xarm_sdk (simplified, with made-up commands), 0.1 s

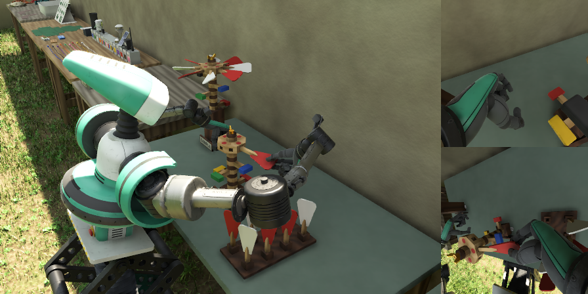R 500 -155 985, -51 81 -28, 51 2 -86, 0, tips 15 38 124, 23 52 126, 6 52 125, -10 43 56, -22 42 51. L 536 169 874, 0 -42 -91, -100 0 0, 25, tips 16 -19 107, 16 -75 108, 6 -44 74, -10 -41 66, -21 -40 59. Base. Camera -198 -976 1629, 46 75 -48, 84 -54 -3
right.set_servo_cartesian([500.5, -155.2, 985.0, -108.0, -25.3, 39.9])
right.set_gripper_position(0)
right.move_thumb(15.0, 37.8, 123.9)
right.move_index(23.1, 52.2, 125.6)
right.move_middle(5.8, 52.3, 124.8)
right.move_ring(-9.7, 43.2, 55.7)
right.move_little(-22.0, 41.7, 50.9)
left.set_servo_cartesian([536.2, 169.4, 873.6, 179.9, -24.7, -90.2])
left.set_gripper_position(222)
left.move_thumb(16.2, -19.2, 106.7)
left.move_index(16.3, -74.8, 108.0)
left.move_middle(6.0, -43.7, 74.0)
left.move_ring(-9.8, -40.7, 65.9)
left.move_little(-21.1, -39.5, 59.2)
base.move(0.0, 0.0, 0.0)

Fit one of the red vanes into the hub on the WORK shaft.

right.set_servo_cartesian([499.7, -149.7, 985.5, -108.0, -25.3, 39.9])
right.move_thumb(17.0, 49.7, 119.8)
right.move_index(22.1, 45.2, 122.6)
right.move_middle(5.5, 47.1, 122.1)
right.move_ring(-9.8, 43.5, 55.6)
right.move_little(-21.4, 41.0, 51.7)
left.set_servo_cartesian([536.1, 169.4, 873.7, 179.9, -24.7, -90.2])
left.set_gripper_position(220)
left.move_thumb(16.3, -19.2, 106.7)
left.move_index(15.9, -74.3, 108.1)
left.move_middle(6.0, -43.7, 74.1)
left.move_little(-20.8, -39.6, 59.3)
base.move(-0.2, 0.0, 0.0)
